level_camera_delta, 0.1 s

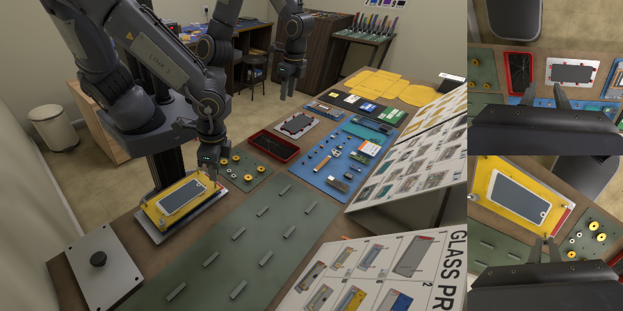R -48 438 429, 0 100 0, 18 0 98, 13. L 201 361 764, 0 100 0, 72 0 69, 35. Base. Camera 533, 1 65 76, 100 -1 0

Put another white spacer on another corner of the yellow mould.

R500503501500500500496 B500500500
